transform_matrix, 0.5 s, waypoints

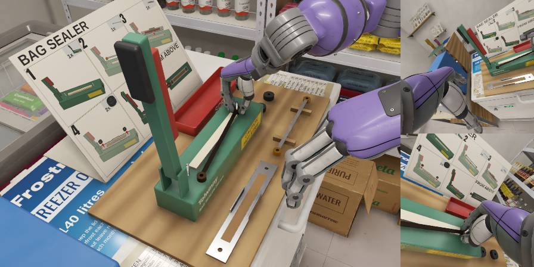R 619 -266 87, 0 0 -100, 79 -61 0, 9, tips 15 33 124, 24 56 126, 7 58 126, -10 38 58. L 481 105 274, 0 0 -100, -100 0 0, 96, tips 15 12 123, 21 -106 124, 4 -106 125, -13 -107 122. Camera 587 360 556, 14 -74 -66, -99 -14 -6
right matrix: 0.612 0.791 0.002 0.619 0.791 -0.612 -0.004 -0.266 -0.002 0.004 -1.000 0.087; gripper: 0.009; thumb: 0.015 0.033 0.124; index: 0.024 0.056 0.126; middle: 0.007 0.058 0.126; ring: -0.010 0.038 0.058
left matrix: 0.001 -1.000 0.000 0.481 -1.000 -0.001 0.000 0.105 0.000 0.000 -1.000 0.274; gripper: 0.096; thumb: 0.015 0.012 0.123; index: 0.021 -0.106 0.124; middle: 0.004 -0.106 0.125; ring: -0.013 -0.107 0.122

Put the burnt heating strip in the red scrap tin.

right matrix: 0.623 0.781 -0.052 0.618 0.770 -0.623 -0.136 -0.265 -0.139 0.045 -0.989 0.116; gripper: 0.000; thumb: 0.017 0.045 0.121; index: 0.022 0.050 0.123; middle: 0.006 0.053 0.123
left matrix: 0.002 -1.000 0.000 0.482 -1.000 -0.002 0.000 0.105 0.000 0.000 -1.000 0.274
